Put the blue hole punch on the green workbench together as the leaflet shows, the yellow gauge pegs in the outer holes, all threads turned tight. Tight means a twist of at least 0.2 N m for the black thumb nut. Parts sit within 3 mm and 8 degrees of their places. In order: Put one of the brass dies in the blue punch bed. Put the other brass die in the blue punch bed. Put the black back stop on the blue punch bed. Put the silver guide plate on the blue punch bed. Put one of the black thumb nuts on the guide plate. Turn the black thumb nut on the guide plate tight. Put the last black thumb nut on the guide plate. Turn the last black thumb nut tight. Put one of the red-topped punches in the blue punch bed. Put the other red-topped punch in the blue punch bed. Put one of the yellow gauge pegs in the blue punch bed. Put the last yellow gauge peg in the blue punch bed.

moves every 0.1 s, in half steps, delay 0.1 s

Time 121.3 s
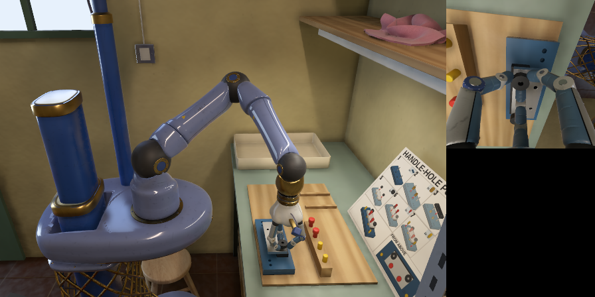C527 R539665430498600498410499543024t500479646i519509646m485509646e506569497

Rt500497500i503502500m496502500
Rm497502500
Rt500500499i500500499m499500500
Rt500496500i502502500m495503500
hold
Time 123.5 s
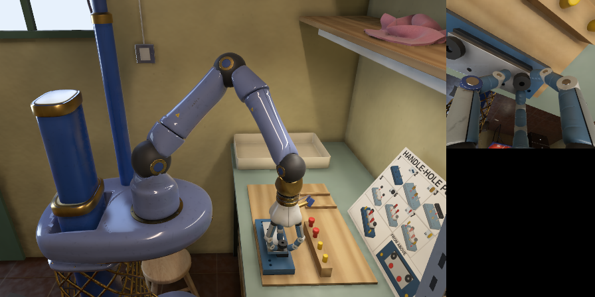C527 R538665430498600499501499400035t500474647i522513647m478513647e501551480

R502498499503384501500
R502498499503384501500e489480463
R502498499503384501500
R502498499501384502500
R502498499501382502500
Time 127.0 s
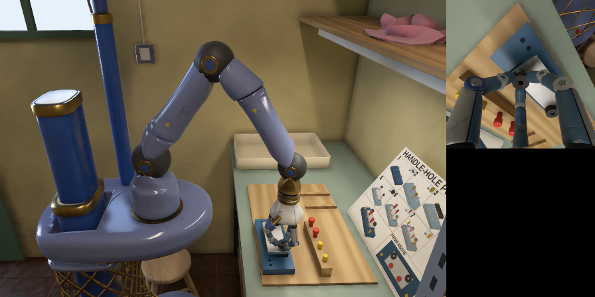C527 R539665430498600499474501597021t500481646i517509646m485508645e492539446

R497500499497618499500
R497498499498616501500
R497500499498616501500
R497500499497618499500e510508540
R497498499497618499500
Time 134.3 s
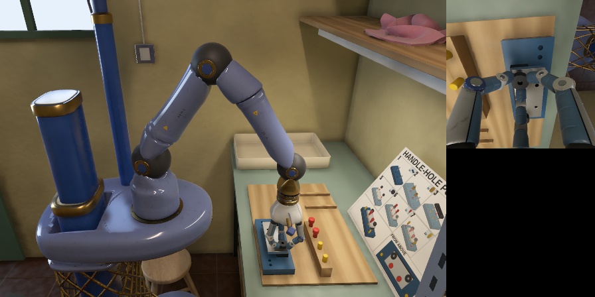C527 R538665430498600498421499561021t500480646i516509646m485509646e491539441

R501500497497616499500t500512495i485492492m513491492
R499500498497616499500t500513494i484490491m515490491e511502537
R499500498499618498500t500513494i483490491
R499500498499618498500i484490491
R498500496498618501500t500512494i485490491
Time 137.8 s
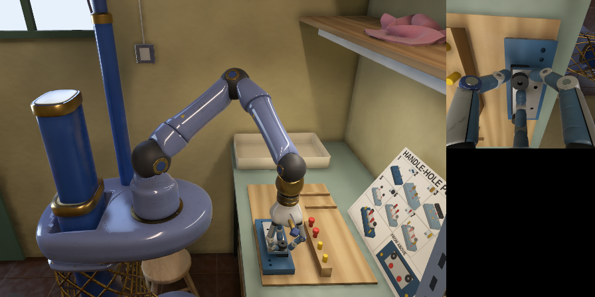C527 R539665430498600499411499545034t500474646i522512646m479513646e506565494

Rm499500500
Rm499500500
R500500500500474500500t500501500i498499500m500499500
R498500501501426502500t500505498i493496497m506496498
R498500501503394501500t500501500i498499500m501499500
R497498499503384501500t500499501i502501501m499501501e491466471
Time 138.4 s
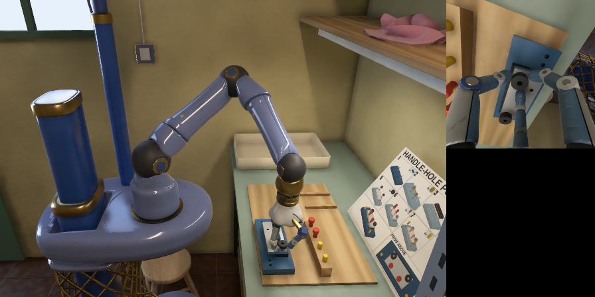C527 R538666430498600498400498510029t500477645i519511645m480511645e505563492

R497498499503382501500
R499500498503382501500
R499498498503384501500
R499498498503384501500
R499498498503382501500e489472463
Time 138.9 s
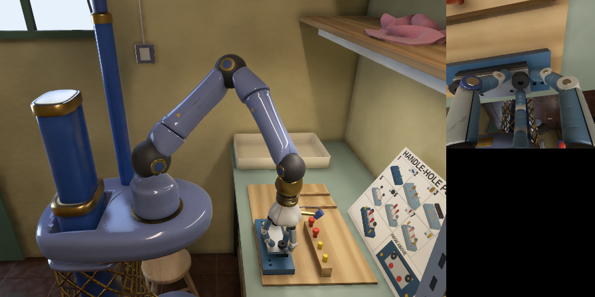C527 R538666430498600499438497421035t500475647i522513647m478513646e502553482

R501500497503382501500
R502500499503384501500
R502498499503384501500
R499498498503384501500
R500500500503384501500
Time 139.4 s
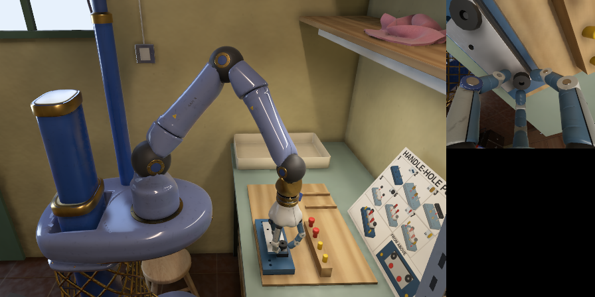C527 R538666429498600498553500416035t500475647i522513647m478513646e499546471

R502500499503382501500e490486465
R502498499503382501500
R502498499503384501500
R502500499503384501500
R501500502501384502500
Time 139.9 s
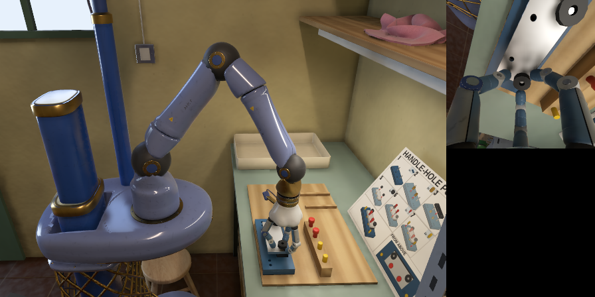C527 R538666429498600499599502511035t500475647i522513647m478513646e496541460

R501500502501384502500
R501498502503384501500
R500498500503384501500e493496472
R500500500501382502500
R501500502501382502500
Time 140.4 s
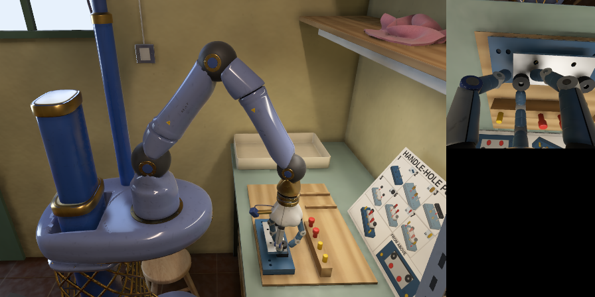C527 R539666429498600499544502590035t500475647i522513647m478513646e494539451

R501500502503384501500
R498500501503384501500
R498500501503384501500t500506500i496498500m504498500
R498498501503384501500
R498498501501410502500i496498500m504498500
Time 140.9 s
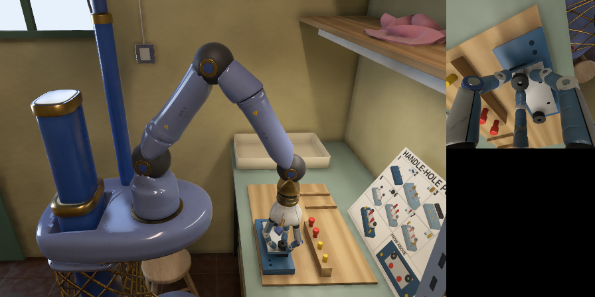C527 R539666430498600499430500572031t500478647i521512647m480512646e492539442

R498500501500456500500t500503499i497498499m502498499
Rt500509496i490494495m509494495
Rt500514494i485491492m515491492
Rt500511495i488493494m511494494
R498498501500528500500t500512494i487493493m512493494e504500513
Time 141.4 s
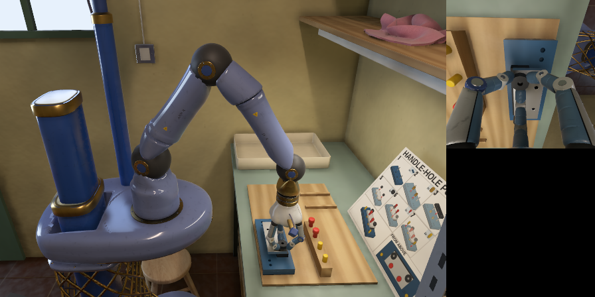C527 R538666430498600498412499547022t500480646i516509645m484509645e491539439

R500498500500576500500
R500498500498606501500t500513493i487492492m513492493
R499498498497616499500t500515493i485491491m515491492
R499498498497618499500t500515492i484490490m516490490
R499498498499618498500t500517492i483489489m518489489e508502536
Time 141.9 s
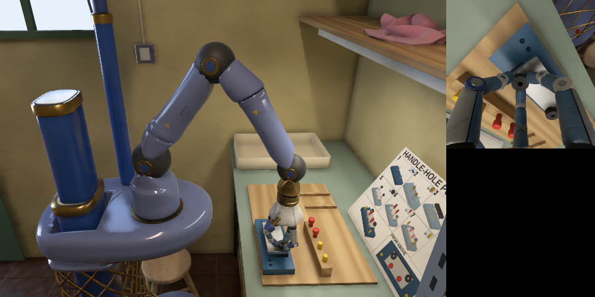C527 R539666430498600498474501597021t500481646i515509645m484510645e492539445

R499498498497618499500
R499496498497618499500i482488489m519488489
R498498496497616499500
R498498496497616499500
R496498497497618499500t500515492i483488489m517488489
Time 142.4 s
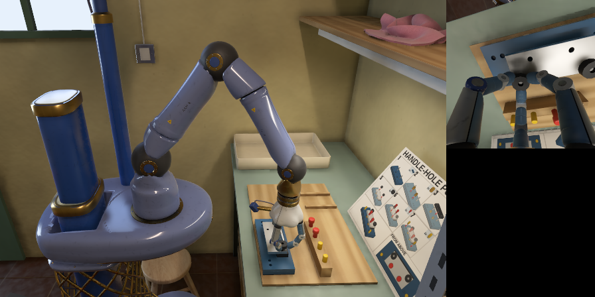C527 R539666430498600499567502574021t500482646i515510645m484510645e495540454

R496498497497618499500t500514493i484489490m516488490
R496498497497618499500e508510540
R496498497497616499500t500513493m515489490
R496498500497616499500
R496498500497618499500
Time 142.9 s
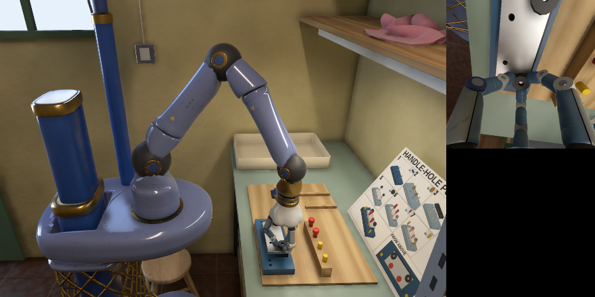C527 R539666429498600498596502472021t500482646i516510645m485510645e497542463

R496498500497618499500e510518544
R496498500497616499500t500515493i481489489m516488490
R496498500497616499500t500516492i480489488m516487489
R496498500497618499500e511526546
R496498502497618499500
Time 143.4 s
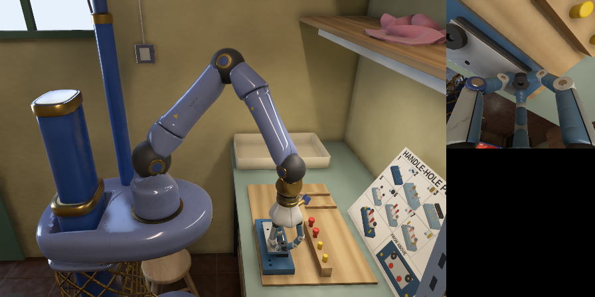C527 R538666429498600498517499401021t500481646i517509645m485510645e500547474

R496498502497618499500
R496498502498616501500e512534543
R496498502498616501500
R498498501497618499500
R498498501497618499500
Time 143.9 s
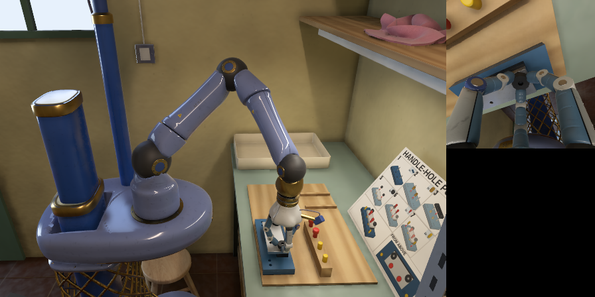C527 R538666430498600499419497442021t500481646i517509645m485509645e503556485

R498498501497618499500t500509496i490494495m508494495e512540539
R498498501498618501500t500501500i500500501m501500500
R500500500498590501500t500499500i501501500m500501500
R500500500498542501500i501501500m499501500
R497500499500510500500t500499499i501501499m498500499
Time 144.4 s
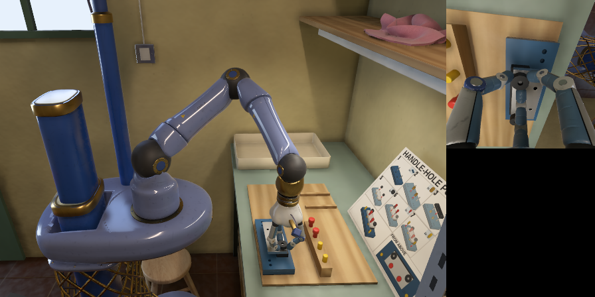C527 R539666430498600499410499543025t500479647i518509646m484511645e506565494

Rt500498499i502501499m498500499
hold
Rt500498499i502502500m498502500
Rt500498500m499501500
Ri501501501m498501501
Rt500498501i502501501m497501501
Ri502502501m497502502
Rm497501502
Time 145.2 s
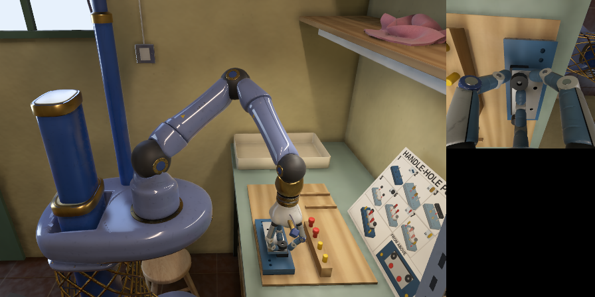C527 R538666430498600499411499545032t500475646i521512645m480512645e506565494

Ri502501501m498501501
R500500500500476500500t500501500i498499500m502499500
R500500500501430502500t500505499i493496498m507496498e494482487
R498498501503398501500t500501499i498499499m502499499
R500498500503388501500t500499501i502501501m498501501
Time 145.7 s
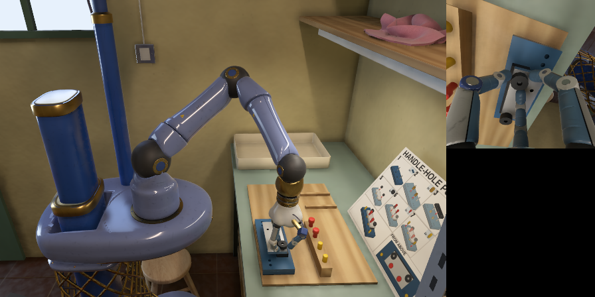C527 R538666430497600498401498511029t500477646i519511645m481511646e505563493

R499498498503388501500t500498501e491466471
R499498498503388501500m498501501
R499498498502388499500
R499498498502388499500
R499498498503388501500e490474465
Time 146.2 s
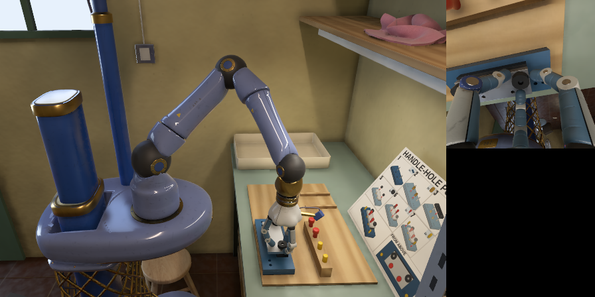C527 R538666430498600498442498418035t500475647i522513647m478513647e503554483

R499500498503388501500
R499500498503388501500
R499498498503390501500
R502498499503390501500
R502500499501388502500
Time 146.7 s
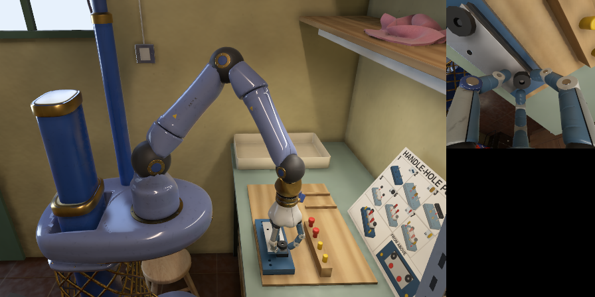C527 R538666429498600499543500410035t500475647i522513647m478513647e499546472

R502500499501388502500
R502498499503388501500e491488467
R502498499503388501500
R500500500503390501500
R500500500501414502500
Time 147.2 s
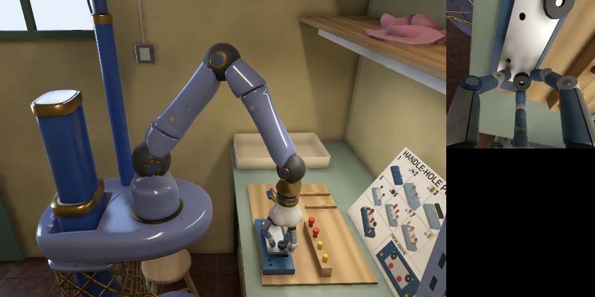C527 R538666429498600498599502485035t500475647i522513647m478513647e497542462

R500498500501460502500
R501498502500490500500
hold
hold
R500502500
Rt500503500i497498500m503498500
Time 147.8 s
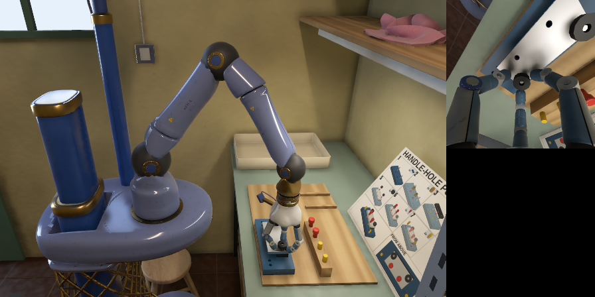C527 R538666429498600498597502524035t500475647i522513647m478513647e495541459

Rt500505500i495497500m505497500
Rt500505500
Rt500505500i495497500m505497500
Rt500505500i499500500m505497500
Rt500503500m501500499
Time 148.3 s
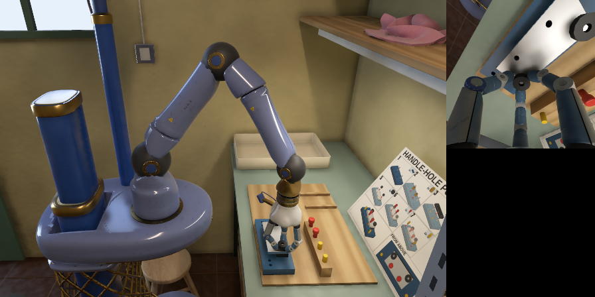C527 R538666429498600498597502524025t500480647i518510647m483510647e496541459

Rt500512494i483490490m516491490
Rt500521487i471483480m528484480
R500500500500508500500t500523487i469482479m529483479
R498500501500546500500
R498498501500584500500t500521488m528485480
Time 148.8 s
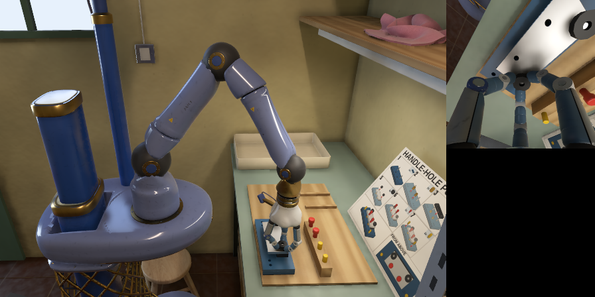C527 R538666429498600498599502517020t500483646i517510646m485508646e496541459

R498498501497602499500t500522487i468482477m530484478e509510538
R498500501497606499500t500525484i465480473m533482474
R498500501497606499500t500528482i462479469m536481471
R497498499497606499500t500529480i461478466m537480468
R497500499497606499500t500529481e509518542
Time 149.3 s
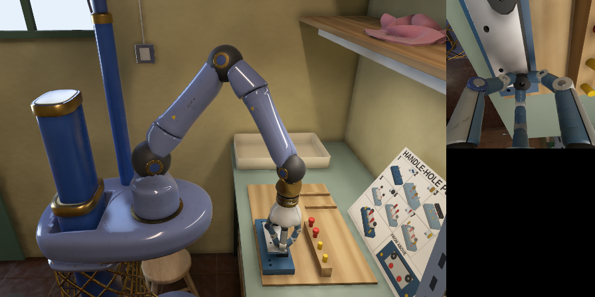C527 R538666430498600499569501428019t500484645i517510646m485508646e498544467

R498500501497606499500i461478467
R498500501497606499500
R496500500497606499500
R496500500497608499500e511528541
R497500499498608501500i459480467m535480470
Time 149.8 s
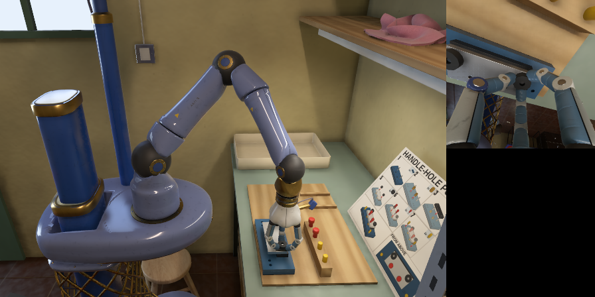C527 R538666430498600499476498403019t500484645i519508646m487509645e501549478

R497500499498606501500
R499500498497606499500i456484466m531478471
R496500497497608499500i455487466m529475472e511536537
R496500497498600501500i454492466m527471471
R496500497498562501500t501528481i453496467m523468472
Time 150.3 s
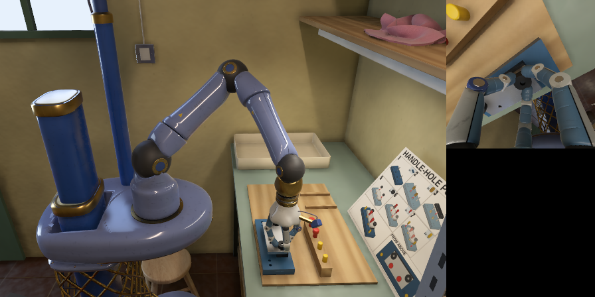C527 R539666431499600499408498460020t500484645i522498645m495516644e504558488

Rt501528482i451499467m520465473
R493498495499504503500t501527482i451500467m519463472
R493498495499502503500t502528481i450501466m519462471
Rt502528482i450502467m519461471
Rt502522487i455497470m517468477
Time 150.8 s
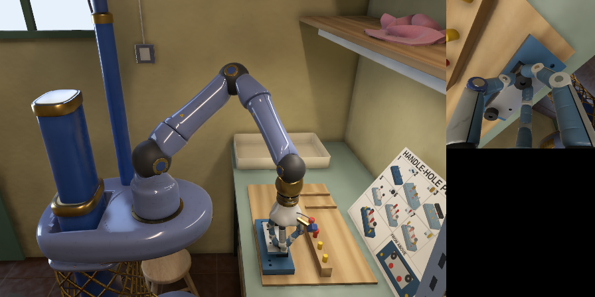C527 R539666431498600499401498486020t500485645i522496645m496516644e504561490

Rt500508496i484497493m508489494
Rt500499500i501500500m500501500
Ri501501500m499501500
Rt500500499i501502500m498501500
Rt500500499i500503500m498501500
Rt500496499i503506500m492502500
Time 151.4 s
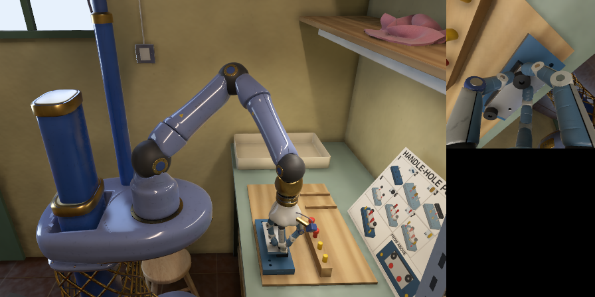C527 R538666431498600499401498487026t500480646i525496645m495517644e504560491

Rt500494500i501512501m488499501
Rt500494501i499512501m488497502
Rt500495501i497510501m491496502
Rt500500501m494497502
Ri498503501
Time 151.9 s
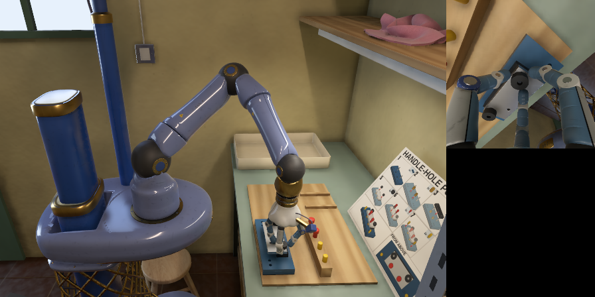C527 R538666430498600498401498487035t500474646i525508646m483515645e505561490

hold
hold
Rm499500500
R500496500i498500500m500499500
R500480500t500501500i499500500m499499500
R504464503500496496500t500502500i497499500m502498500
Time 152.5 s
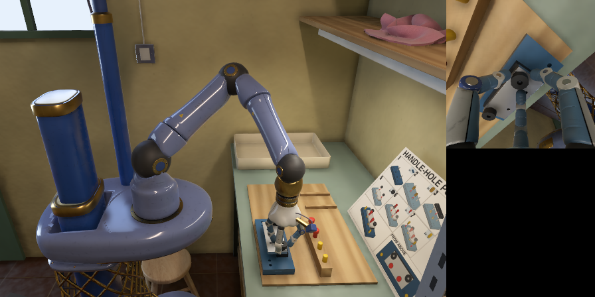C527 R538666430498600498401497486035t500474646i522512647m479513647e504560490

R519460511498480481500t500503499i496497498m504498498
R539466521493462468500t500509496i487492494m513493494
R565474533489438468500t500501499i498498499m502499499e459462497
R584482542486420480500t500506498i493496497m507496497
R592494545488416503500t500497502i506504503m494503503
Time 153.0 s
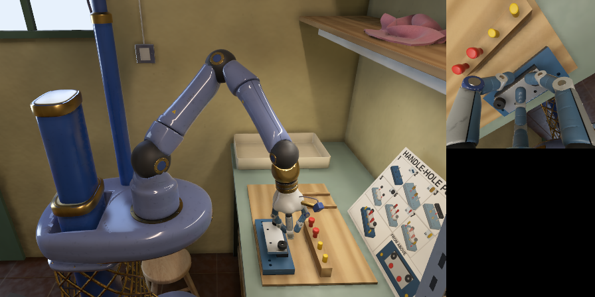C527 R547657434517598496410514459017t500481644i513507643m487508643e495551490

R586504541492424521500t500500501i499500501m501500501
R565516529499444529500t500496502i506504503m494503503
R538520515502466528500m496502502
R516514506503484516500t500498501
R503506501
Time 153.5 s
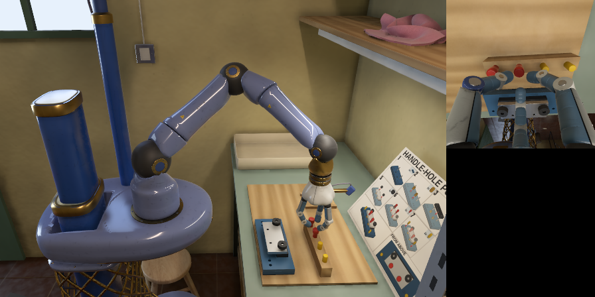C527 R566659443502600499449500414026t500478646i517510646m482510646e506561488

R498502501
hold
hold
hold
R502520499
R502538499t500503500i498499500m503499500
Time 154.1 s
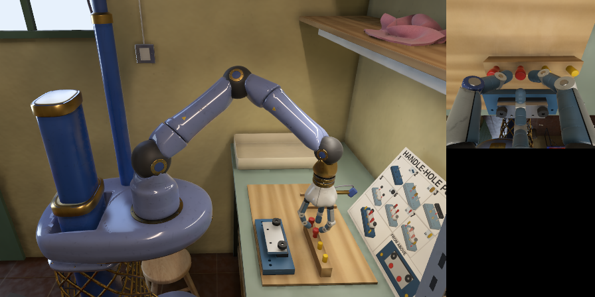C527 R566660444500600500450500413029t500477646i519511647m481511647e508562487

R502528499t500505500i496497500m505497500
Rt500505500i496497500
Rt500505500i496497500m505497500
Rt500505500i495498500m505497500
Rt500503500i495498500m505497500
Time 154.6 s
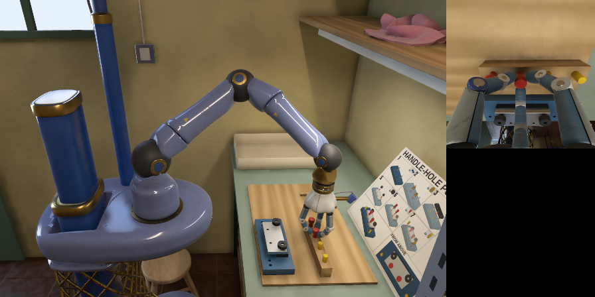C527 R567665444500600500450500413018t500483647i515508647m485508647e510565487

Rt500503498i495497497m505497497
Rt500509495i488493492m513493492
Rt500515491i481489487m520489486
Rt500516492i480489488m520489487
Ri481489488
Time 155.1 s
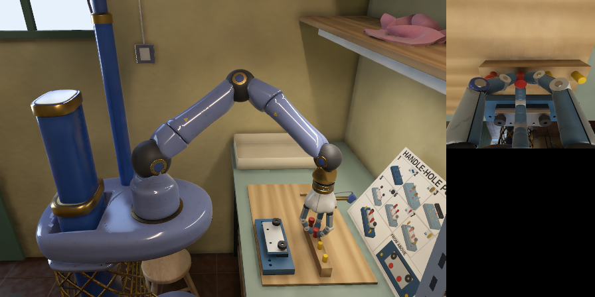C527 R567665444500600500450500413014t500485646i513507646m488507646e509565487

hold
hold
R500480500
R497458499e487486506
R486450502500494500500
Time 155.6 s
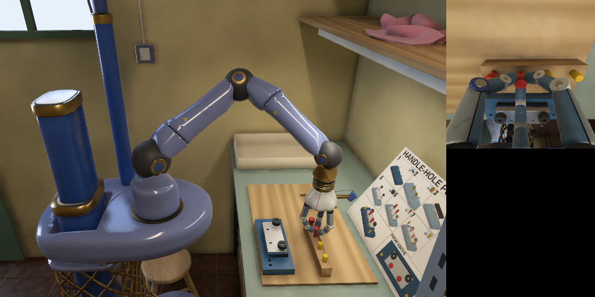C527 R567662444500600500450500413013t500485646i513507646m488507646e509564487

R468452507500488500500
R432460510499474503500
R397472516499462503500
R381484519498456501500
R383498520499454503500
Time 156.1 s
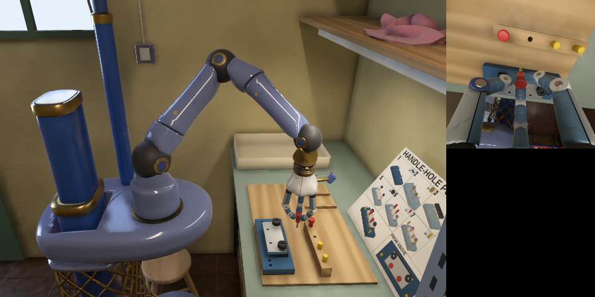C527 R549652447500600500471500404013t500485646i513507646m488507646e496551489

R406512516499464503500e441460493
R434522511499476503500
R467516505499486503500
R489506501
R500500500501500502500
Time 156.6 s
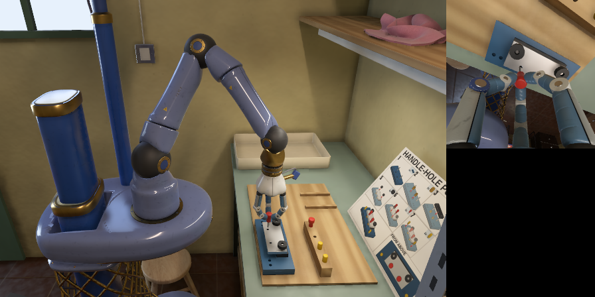C527 R531655450500600499495499400013t500485646i513507646m488507646e481540487

R500500500
hold
hold
R502504499
R502508499499500503500
R502510499
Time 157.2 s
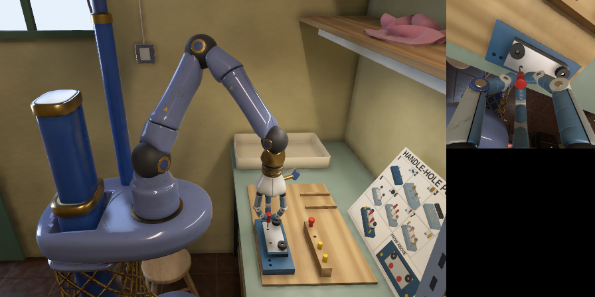C527 R530655450499600499495499400013t500485646i513507646m488507646e482540487

R500510500500500500500
R500516500
R500522500m518488487
R500524500
R498520501
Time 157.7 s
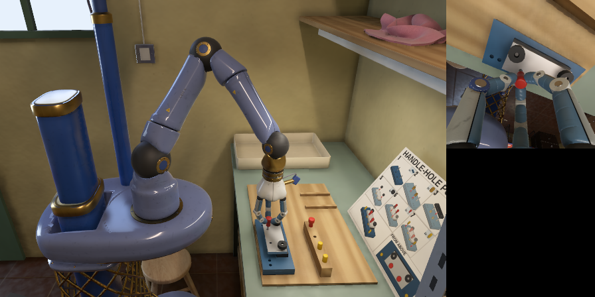C527 R531660450498600499495499400013t500485646i513507646m488507646e485542488

R497512499
R500504500
hold
hold
hold
hold
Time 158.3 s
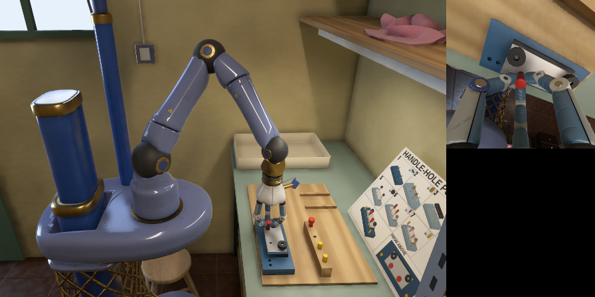C527 R531663450498600499495499400013t500485646i513507646m488507646e487544488

Rt500508497i490494495m510494495
Rt500499500i499500500m501500500
Ri501501500m499500500
Rt500499499m499501499
Rt500499499i501501499m499501499
Rt500498500i502501500m498501500
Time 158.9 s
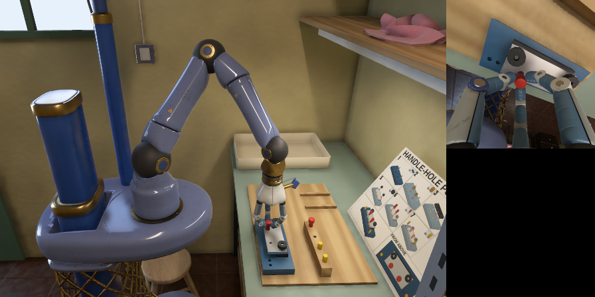C527 R531663450498600499495499400017t500483647i515508647m486508647e487543488

Rt500495500i505503500m495503500
Ri504502500
hold
Ri501501500
hold
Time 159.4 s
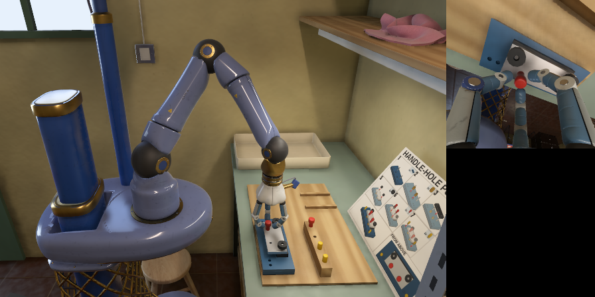C527 R531663450498600499495499400028t500478646i520511646m481511646e487543488

hold
R502482499500498496500
R507464501499496489500
R528464507500490471500
R554474512500480458500
R585484515495472462500
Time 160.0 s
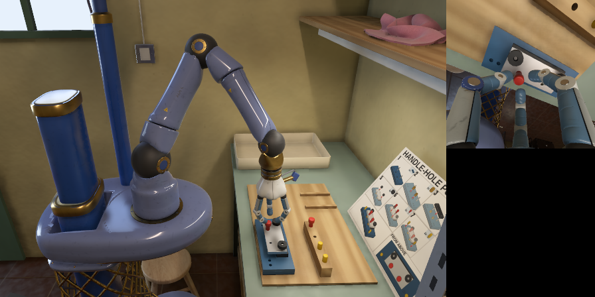C527 R534657450509600499499499400029t500477646i520511646m481511646e481538484

R607492520491466477500
R615506523494464505500e576556534
R605516521495466531500e603590548
R575524513496474537500e596590529
R542524504499486531500
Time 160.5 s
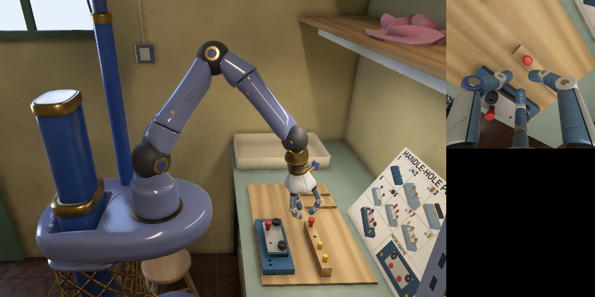C527 R558656455519598500526495404029t500477646i520511646m481511646e493547486

R516514501501494520500
R504506500
hold
hold
hold
